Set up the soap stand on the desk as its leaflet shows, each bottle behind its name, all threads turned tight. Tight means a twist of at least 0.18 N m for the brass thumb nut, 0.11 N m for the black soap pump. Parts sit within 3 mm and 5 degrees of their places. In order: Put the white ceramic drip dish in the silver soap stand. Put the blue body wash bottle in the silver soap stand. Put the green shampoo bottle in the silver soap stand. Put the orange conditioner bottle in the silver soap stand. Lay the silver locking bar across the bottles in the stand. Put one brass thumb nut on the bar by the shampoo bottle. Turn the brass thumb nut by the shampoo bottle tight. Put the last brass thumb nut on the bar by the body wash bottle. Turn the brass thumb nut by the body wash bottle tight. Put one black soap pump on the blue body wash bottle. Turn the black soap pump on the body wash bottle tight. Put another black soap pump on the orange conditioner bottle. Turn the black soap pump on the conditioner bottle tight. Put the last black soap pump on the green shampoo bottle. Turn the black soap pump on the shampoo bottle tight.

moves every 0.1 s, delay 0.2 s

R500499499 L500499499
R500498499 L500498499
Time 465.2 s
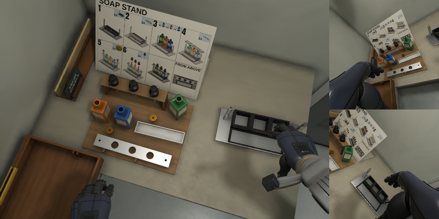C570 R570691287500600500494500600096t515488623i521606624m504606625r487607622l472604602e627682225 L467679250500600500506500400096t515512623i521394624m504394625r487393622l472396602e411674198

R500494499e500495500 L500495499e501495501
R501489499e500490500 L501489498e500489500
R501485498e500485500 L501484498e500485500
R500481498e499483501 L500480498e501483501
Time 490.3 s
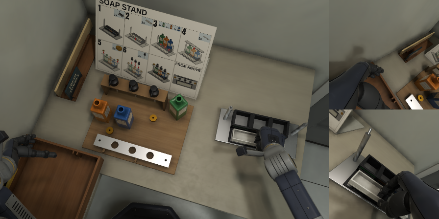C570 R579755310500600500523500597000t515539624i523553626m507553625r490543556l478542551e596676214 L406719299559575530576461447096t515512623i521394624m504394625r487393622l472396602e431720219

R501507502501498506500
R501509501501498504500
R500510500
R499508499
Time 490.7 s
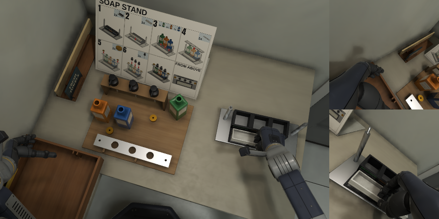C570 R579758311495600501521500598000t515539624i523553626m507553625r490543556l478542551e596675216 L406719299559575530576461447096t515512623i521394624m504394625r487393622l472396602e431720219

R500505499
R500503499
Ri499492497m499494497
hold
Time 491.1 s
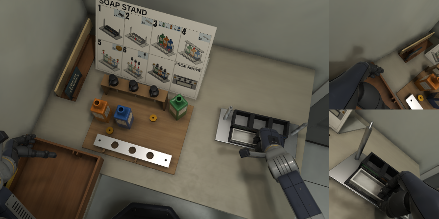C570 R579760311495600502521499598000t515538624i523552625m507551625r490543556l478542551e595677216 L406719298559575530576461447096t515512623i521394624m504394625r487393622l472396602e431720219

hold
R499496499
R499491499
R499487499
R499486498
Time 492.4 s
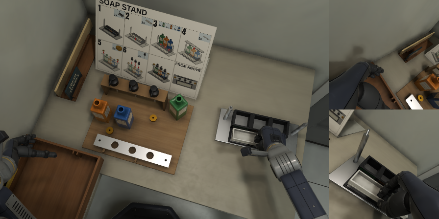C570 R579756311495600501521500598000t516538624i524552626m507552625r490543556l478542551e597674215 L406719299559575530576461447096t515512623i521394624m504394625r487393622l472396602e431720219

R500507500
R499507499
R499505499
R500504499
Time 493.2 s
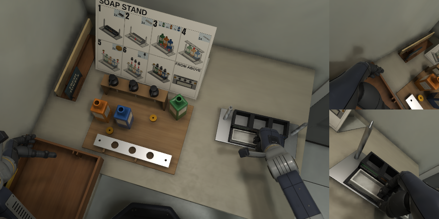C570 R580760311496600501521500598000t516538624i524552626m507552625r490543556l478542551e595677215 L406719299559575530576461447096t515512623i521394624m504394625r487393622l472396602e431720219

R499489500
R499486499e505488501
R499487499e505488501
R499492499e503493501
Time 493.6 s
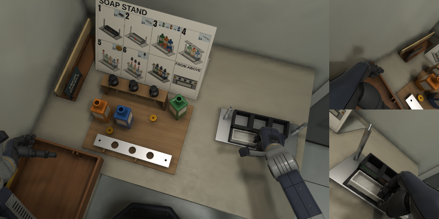C570 R580758312497600501521500598000t516538624i524552626m507552625r490543556l478542551e596675215 L406719299559575530576461447096t515512623i521394624m504394625r487393622l472396602e431720219

R499496499e501498500
hold
hold
R499503498
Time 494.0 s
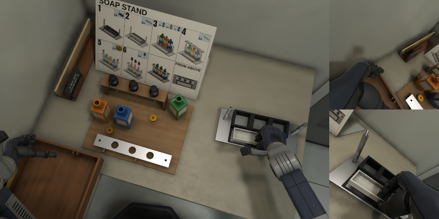C570 R580755311496600501521500598000t516538624i524552626m507552625r490543556l478542551e597673215 L406719299559575530576461447096t515512623i521394624m504394625r487393622l472396602e431720219

R498507498
R499508499
R499508499
R499507499
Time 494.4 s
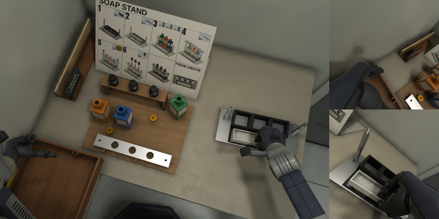C570 R580757311496600501521500598000t516538624i524552626m507552625r490543556l478542551e596675215 L406719299559575530576461447096t515512623i521394624m504394625r487393622l472396602e431720219

R499504499
R499502499500501500500
hold
hold
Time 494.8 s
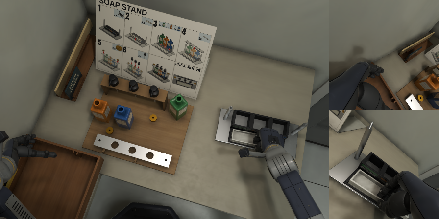C570 R579760311496600501521500598000t516538624i524552626m507552625r490543556l478542551e595677215 L406719299559575530576461447096t515512623i521394624m504394625r487393622l472396602e431720219

hold
R500493499
R500488499
R499486499
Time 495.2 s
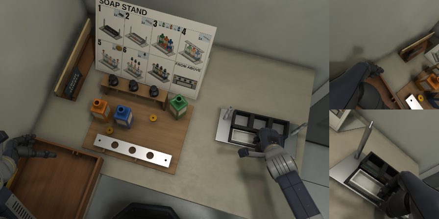C570 R579760311496600501522500598000t516538624i524552626m507552625r490543556l478542551e595677215 L406719299559575530576461447096t515512623i521394624m504394625r487393622l472396602e431720219

R498487500
R499492499
hold
hold
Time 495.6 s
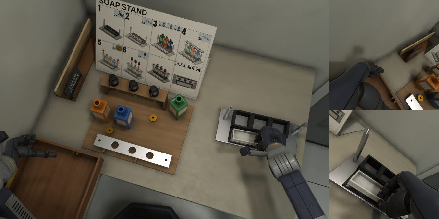C570 R580755311496600501522500598000t516538624i524552626m507552625r490543556l478542551e597674215 L406719299559575530576461447096t515512623i521394624m504394625r487393622l472396602e431720219

hold
R499503500500501499500
R499508501500502498500
R499510500500502499500
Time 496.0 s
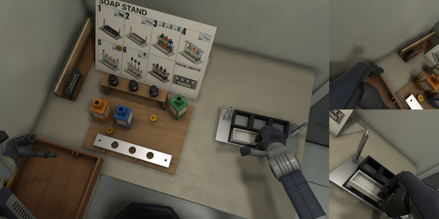C570 R580755311497600501522500598000t516538624i524552626m507552625r490543556l478542551e596675215 L406719299559575530576461447096t515512623i521394624m504394625r487393622l472396602e431720219

R499509499
R499507499
R499505499
R499503499
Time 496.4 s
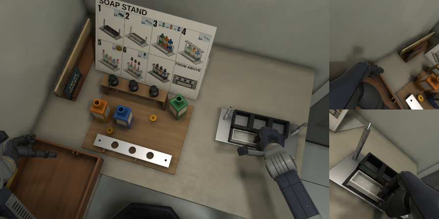C570 R580760311498600501524500597000t516538624i524552626m507552625r490543556l478542551e594679215 L406719299559575530576461447096t515512623i521394624m504394625r487393622l472396602e431720219

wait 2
Rt502512496i498495498m499495497
Rt501504499i499498499m499498499
Rt500499500i500501500m500501500
R500499500t500498500i501502500m500502500
R500494500t500497500i500503500m501503500
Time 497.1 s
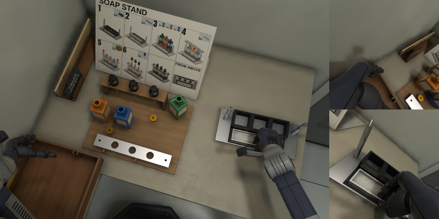C570 R579761311498600501524500597001t515537624i523553626m507553625r490543556l478542551e594680215 L406719299559575530576461447096t515512623i521394624m504394625r487393622l472396602e431720219

R499486499t500496500i500504500m501504500
R498473499t500495500i500508500m500507500r500498504l501498502e507483499
R494463500t500497500i500506500r500499504l501497503e509478500
R485458502t500491500i500512500m499512500r500498507l500499504e508481503
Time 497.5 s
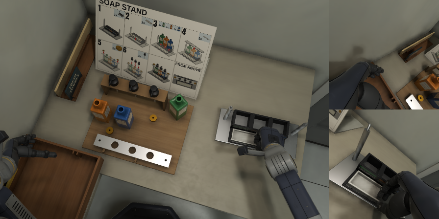C570 R579755311498600501524500597011t515532624i524557625m508558625r490542557l478541552e596676214 L406719299559575530576461447096t515512623i521394624m504394625r487393622l472396602e431720219

R474459503t500483500i500518500m499518500l500499503e505488507
R463468506t500480500i500521500m499521500r500499505e501498516
R455479508500501499500t500487500r500500502l500500502e498508524
R450487508t500494500r500500502l500500502e494514531
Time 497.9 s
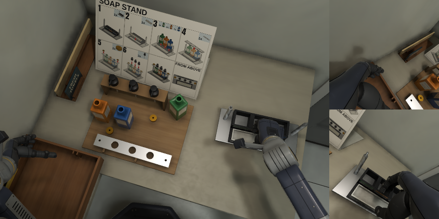C570 R569738313498600501524500597046t515516625i524577626m506577625r490540564l479539556e598671218 L406719299559575530576461447096t515512623i521394624m504394625r487393622l472396602e431720219

R449491508e491515535
R449493508l500500502e488515539
R449493509e485515542
R449493508l501500502e480513545
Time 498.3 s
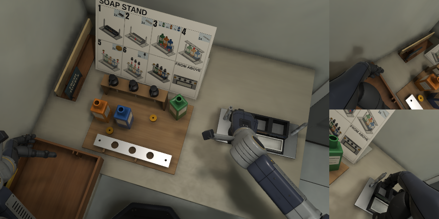C570 R547733317499600501525499597059t515510625i524584625m506584625r490540566l478539558e594677233 L406719299559575530576461447096t515512623i521394624m504394625r487393622l472396602e431720219

R449492508500501500500e477510546
R449492508e473509546
R449493508500500499500e469508545
R449493508e466505544
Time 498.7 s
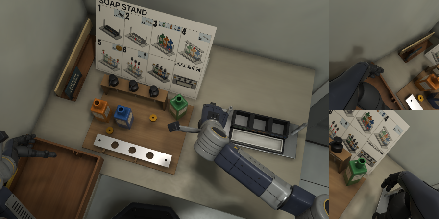C570 R524730321499600501526500597059t515510625i524584625m506584625r490540566l479539560e585682252 L406719299559575530576461447096t515512623i521394624m504394625r487393622l472396602e431720219

R449493508500500500500e463501542
R449492509e460500538
R450492508500501500500e457498535
R450493508e456495532
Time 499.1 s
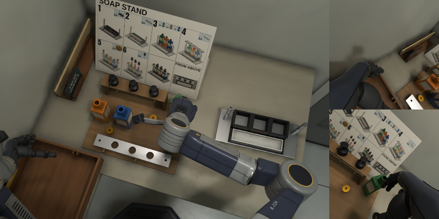C570 R502727326499600500526500597059t515510625i524584625m506584625r490540566l479539560e568683271 L406719299559575530576461447096t515512623i521394624m504394625r487393622l472396602e431720219

R450493508e454494528
R450492508500500500500e453493524
R450493508e451491520
R454498507e455492514
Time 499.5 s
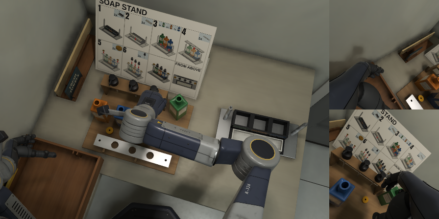C570 R479724330500600500527500596059t515510625i524584625m506584625r490540566l479539560e548681284 L406720299559575530576461447096t515512623i521394624m504394625r487393622l472396602e431720219

R461502505501500500500
R475506503
R489508501
R498506500
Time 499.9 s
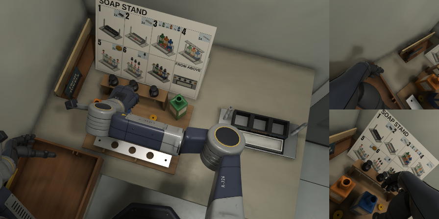C570 R462725333501600500528500596059t515510625i524584625m506584625r490540566l479539560e531679288 L406720299559575530576461447096t515512623i521394624m504394625r487393622l472396602e431720219

hold
hold
hold
hold
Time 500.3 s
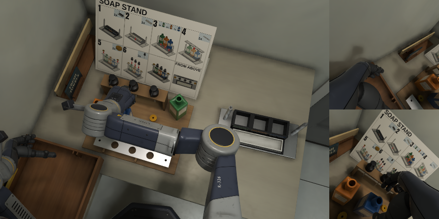C570 R461727333500600500527500596059t515510625i524584625m506584625r490540566l479539560e530679288 L406720299559575530576461447096t515512623i521394624m504394625r487393622l472396602e431720219

hold
hold
R502500498
hold
R501499499
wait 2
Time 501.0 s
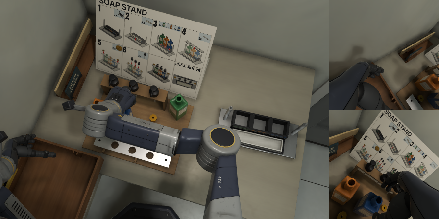C570 R462727333500600500527500596059t515510625i524584625m506584625r490540566l479539560e531679288 L406720299559575530576461447096t515512623i521394624m504394625r487393622l472396602e431720219

R501506499
R502514500
R502523500
R501528500e500509495
R500525499e499507496
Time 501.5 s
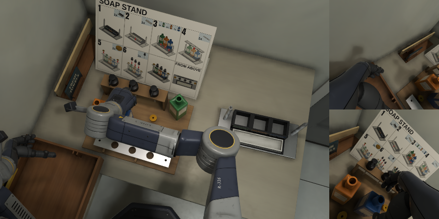C570 R462733333500600500528500596059t515510625i524584625m506584625r490540566l479539560e531682286 L406720299559575530576461447096t515512623i521394624m504394625r487393622l472396602e431720219

R501517499t500504500i500496500m500496500
R501508499t500511500i500489500m500489500
Rt500505500i500498500m500498500l500500499
Rt500501500i500498500m500499500l500500499
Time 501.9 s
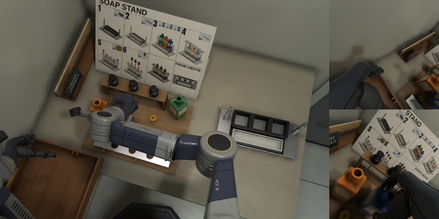C570 R462741333500600500527500596050t515514625i524579626m506579625r490540566l479539560e530685285 L406720299559575530576461447096t515512623i521394624m504394625r487393622l472396602e431720219

Rt500503500i500497500m500498500
Rt501511498i499492499m500493499r500500498l500500499
Rt501519496i499490498m500490498r500500497l500500497
Rt501520496i499490498m500491498r500500497l501500497
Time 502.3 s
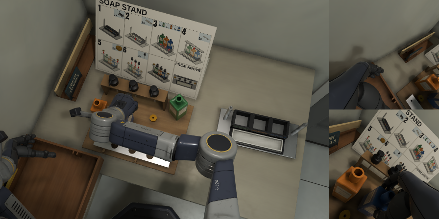C570 R462741333500600500527500596045t515516625i524576626m506576625r490540566l479539559e530685285 L406720299559575530576461447096t515512623i521394624m504394625r487393622l472396602e431720219

Rt501520496i499488498m500490498r500500497
R501498499t501520496r500500497l501501498
R501492499r500500497l500500498
R501484499i499489498r500500497l500500498
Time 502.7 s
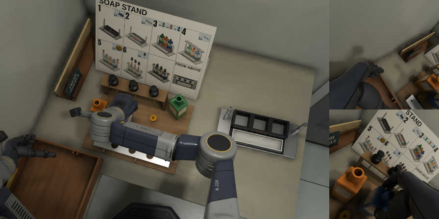C570 R462741333500600500527500596043t515517624i524575625m506575625r490540562l479539556e530685285 L406720299559575530576461447096t515512623i521394624m504394625r487393622l472396602e431720219

R503471498r500500497l500500498
R509459496e511485507
R523459493e524486505
R537467491r500501499l500501499e537493498
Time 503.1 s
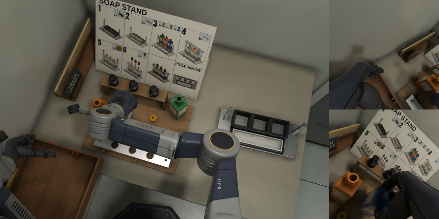C570 R464730333500600500527500596043t515517624i524575625m506575625r491540558l479540553e533681287 L406720299559575530576461447096t515512623i521394624m504394625r487393622l472396602e431720219

R547480488e544500490
R552492486499499500500e548504483
R554499485r499501499l500501499e549506477
R553500486e548505472
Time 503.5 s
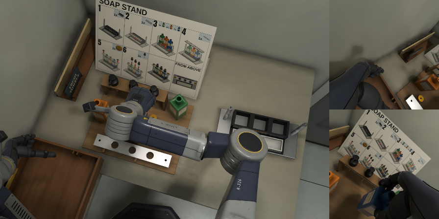C570 R483720328500600500527500596043t515517624i524575625m506575625r491541557l479541552e552680283 L406720299559575530576461447096t515512623i521394624m504394625r487393622l472396602e431720219

R552500486e546503468
R552500486500499499500r500502499e545501464
R553500486e543500459
R553500486e540498455
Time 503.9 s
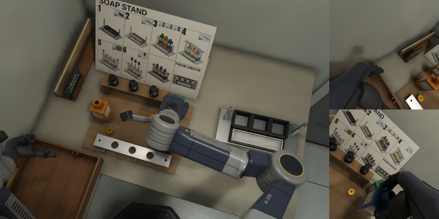C570 R507721322500600500526500597043t515517624i524575625m506575625r490542556l478541551e573682268 L406720299559575530576461447096t515512623i521394624m504394625r487393622l472396602e431720219

R553499486e536495452
R552499486e532493450
R552500486500499500500e527491447
R552500486e522489445
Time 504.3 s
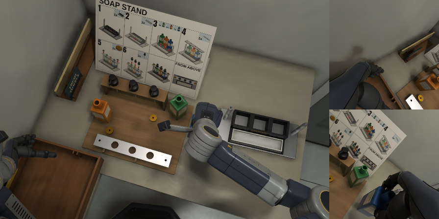C570 R530721316500600500526500597043t515517624i524575625m506575625r490543556l478541551e589680247 L406719299559575530576461447096t515512623i521394624m504394625r487393622l472396602e431720219

R553499486e516488446
R552499486e512486449
R552500486e508485452
R552500486e504484456
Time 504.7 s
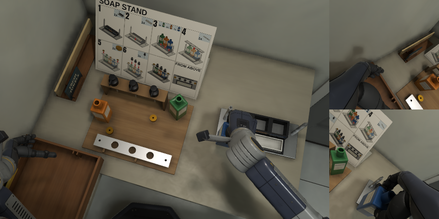C570 R554722310500600500525500597043t515517624i524575625m506575625r490543556l478541551e596675222 L406719299559575530576461447096t515512623i521394624m504394625r487393622l472396602e431720219

R552499486500499499500e501483460
R552499488e500483466
R552500493e500484478
R550499502e502487493
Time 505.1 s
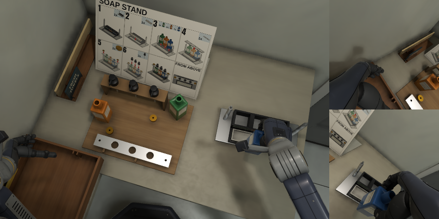C570 R578722305501600500523500597043t515517624i524575625m506575625r490543556l478541551e597668204 L406719299559575530576461447096t515512623i521394624m504394625r487393622l472396602e431720219

R541498521e506491516
R529499538e508495535
R518503544e505502543
R510506541e502504541
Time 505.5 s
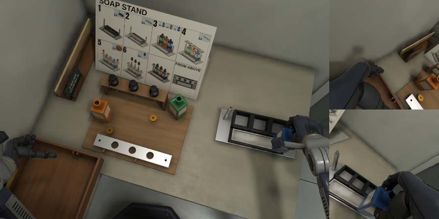C570 R596722313500600500523500597043t515517624i524575625m506575625r490543556l478541551e599663210 L407719298559575530576461447096t515512623i521394624m504394625r487393622l472396602e431720219

R503509527e499506528
R500510511e498506513
R499507502t503521496m499490497e499504505
R499503499
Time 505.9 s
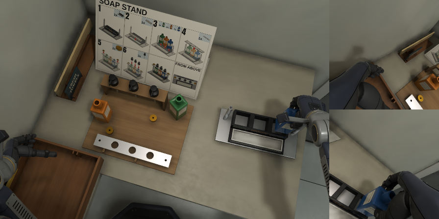C570 R600727326501600500523500597043t515517624i524575625m506575625r490543556l478541551e600665222 L407719299559575530576461447096t515512623i521394624m504394625r487393622l472396602e431720219

hold
R498499500
R498499500
hold
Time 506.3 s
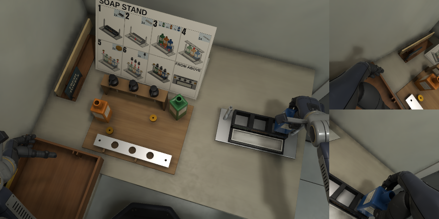C570 R600728326501600500524500597043t516517624i524575625m506575625r490543556l478541551e599666223 L406719299559575530576461447096t515512623i521394624m504394625r487393622l472396602e431720219

Rt501521496
hold
R499499499500499500500
hold
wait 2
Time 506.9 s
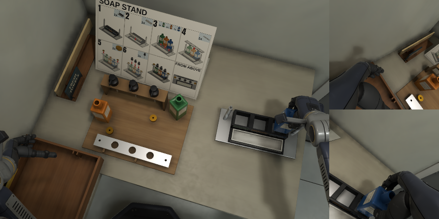C570 R600729326501600500523500597043t516517624i524575625m506575625r490543556l478541551e599666223 L406719299559575530576461447096t515512623i521394624m504394625r487393622l472396602e431720219

Rt500521496
R498497499
R497497499
hold
hold
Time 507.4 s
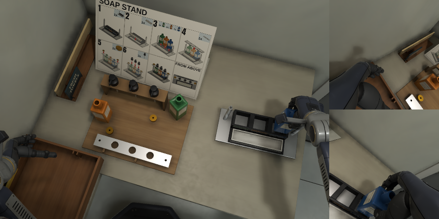C570 R600728326501600500523500597043t515517624i524575625m506575625r490543556l478541551e599666223 L406719299559575530576461447096t515512623i521394624m504394625r487393622l472396602e431720219

hold
R498503499
R498507498501499500500
R499509498
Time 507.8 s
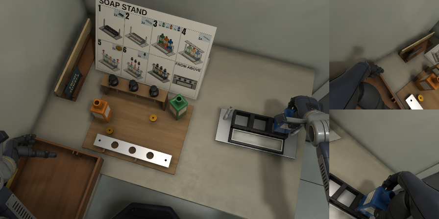C570 R599729326501600500523500597043t515517624i524575625m506575625r490543556l478541551e599667223 L406719299559575530576461447096t515512623i521394624m504394625r487393622l472396602e431720219

R500510498
R499515499
R498519500
R498515499e498506503
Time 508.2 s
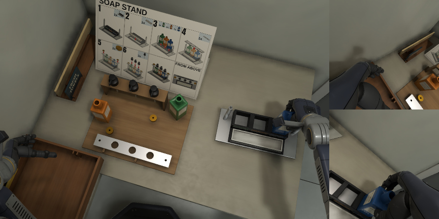C570 R599735326501600501522499598043t515517624i524575625m506575625r490543556l478541551e598670222 L406719299559575530576461447096t515512623i521394624m504394625r487393622l472396602e431720219

R499508499e499502502
R499503499500500499500e499501502
hold
hold
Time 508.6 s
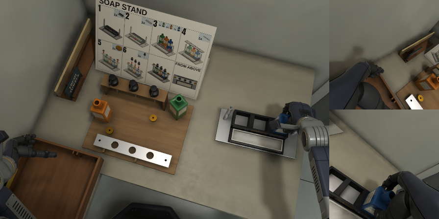C570 R599740326501600501522499598043t515517624i524575625m506575625r490543556l478541551e597672223 L407719299559575530576461447096t515512623i521394624m504394625r487393622l472396602e431720219

hold
Rt500511498i500495499m500495498
Rt501500500i500499500m500499500
Rt500498500i500502500m500501500
R499498499t500498500i500503500m500503500
R499493499t500497500i500504500m500504500
R499484499t500495500i500506500m500506500r500499502l500499501
R497471499t500496500r500497503l501497503
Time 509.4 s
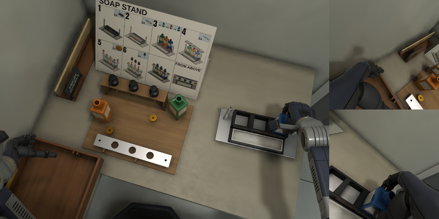C570 R599740326501600501522499598048t515514624i524578625m506577625r490543556l478541551e597672223 L406719299559575530576461447096t515512623i521394624m504394625r487393622l472396602e431720219

R493461500500501500500r500498506l501498505e506481499
R482458502500504500500t500499500i500502500m501502500r500499504l500499503e506479504
R469462505500507500500i500501500l500500502e504482511
R457476507500509500500r500500502l500500502e501491519
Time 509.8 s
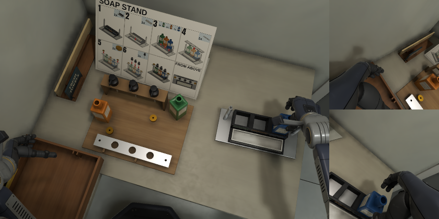C570 R597726326501600501524499597058t515510624i524583625m506583625r490540561l479539555e600665223 L407719299559575530576461447096t515512623i521394624m504394625r487393622l472396602e431720219

R449490509500511500500e497501528
R446498509500511501500r500500502l501500502e493506535
R446501509500511501500r500500502l501500502e490507539
R447503509499512500500r500500502e486508544
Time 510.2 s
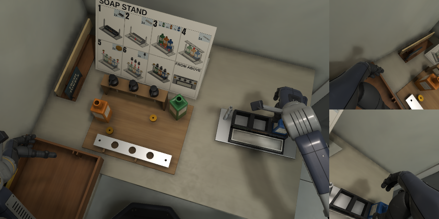C570 R578718330501600501537499593059t515510624i524584625m507584625r490540563l478539557e599664234 L406719299559575530576461447096t515512623i521394624m504394625r487393622l472396602e431720219

R447503509499512500500r500500502e481509547
R446502509500512500500l500500501e476508548
R446502509500512500500e471508548
R446503509500511500500e466507547
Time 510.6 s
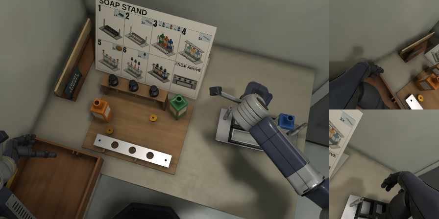C570 R554719334501600500553499585059t515510624i524584625m507584625r490540566l479539559e590667254 L406719299559575530576461447096t515512623i521394624m504394625r487393622l472396602e431720219

R447503509500511500500e461506545
R447502509500511500500e456505542
R447503508500511501500e453505537
R452507507500511501500e454505530
